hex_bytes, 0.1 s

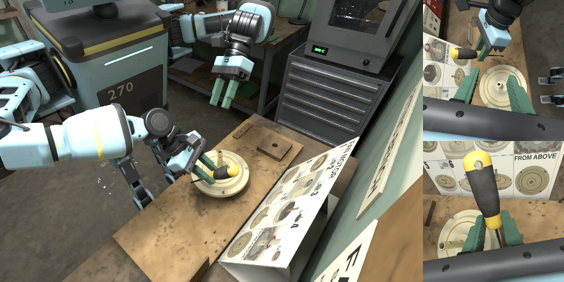R -7 506 390, 66 73 -17, -36 10 -93, 26. L 16 362 526, -34 74 -58, -56 33 76, 46. Base. Camera 694, -1 69 72, 100 2 0

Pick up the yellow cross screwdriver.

80C7B97B888783A6B8FFF800800800800800800953800800800
